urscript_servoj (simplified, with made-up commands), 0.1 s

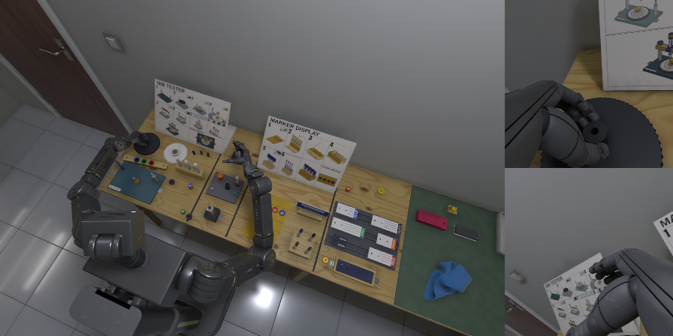R joints 31 26 -15 108 -108 50 -118, 565 -70 339, 2 99 -12, 100 -2 -2, 81, tips 13 -10 103, 18 89 104, 3 90 105, -11 90 102, -24 88 86. L joints 30 51 -28 59 70 -36 24, 605 475 29, 24 -41 -88, -86 -51 0, 25, tips 13 -19 105, 20 -56 106, 5 -56 106, -9 -34 55, -18 -33 50. Torso joints 750. Base. Camera 53 -374 1382, 41 16 -90, 37 -93 0
right: servoj([0.5478, 0.4545, -0.2580, 1.8892, -1.8851, 0.8807, -2.0622])
right: rq_move(0)
right: set_thumb([0.013, -0.010, 0.103])
right: set_index([0.018, 0.089, 0.104])
right: set_middle([0.003, 0.090, 0.105])
right: set_ring([-0.011, 0.090, 0.102])
right: set_little([-0.024, 0.088, 0.086])
left: servoj([0.5178, 0.8909, -0.4826, 1.0366, 1.2156, -0.6254, 0.4274])
left: rq_move(176)
left: set_thumb([0.013, -0.019, 0.105])
left: set_index([0.020, -0.056, 0.106])
left: set_middle([0.005, -0.056, 0.106])
left: set_ring([-0.009, -0.034, 0.055])
left: set_little([-0.018, -0.033, 0.050])
set_torso([0.750])
set_base([0.000, 0.000, 0.0000])

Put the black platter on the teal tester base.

left: rq_move(187)
left: set_thumb([0.012, -0.019, 0.105])
left: set_index([0.020, -0.050, 0.106])
left: set_middle([0.005, -0.059, 0.105])
left: set_little([-0.018, -0.033, 0.051])
set_base([0.000, 0.000, 0.0003])
